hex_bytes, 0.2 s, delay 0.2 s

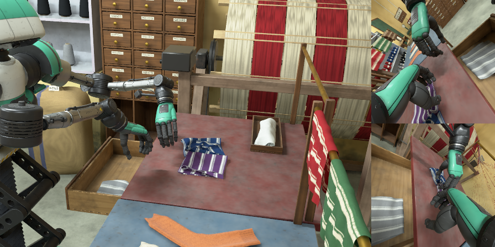R -151 630 1231, 12 99 -2, 70 -7 71, 40, tips 15 19 124, 21 74 125, 4 74 125, -12 75 122, -27 77 109. L -53 633 1339, 20 98 -7, 8 5 100, 40, tips 14 -20 124, 21 -74 125, 4 -74 125, -13 -75 122, -28 -77 109. Base. Camera 1513, 1 39 92, 100 -3 0

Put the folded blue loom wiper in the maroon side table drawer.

74190B8047F67C86679588008008008008008008008008008008008008008008006B378E83B7D77CE733962800800800800800800800800800800800800800800800800800800
